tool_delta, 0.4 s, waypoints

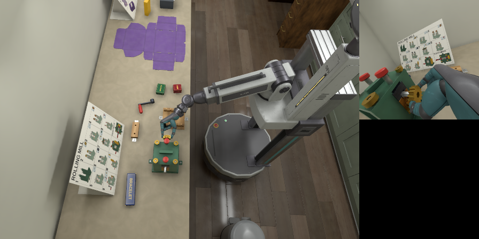R 6 1252 558, -2 45 -89, -100 2 3, 16, tips 15 20 122, 15 69 123, 7 33 70, -8 29 64, -17 31 57. Base. Camera 1370, 6 88 47, 100 -6 0

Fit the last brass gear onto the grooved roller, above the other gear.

R504500506501501503485t502524493i504476494m500500500r500500499l501500501 B500500500
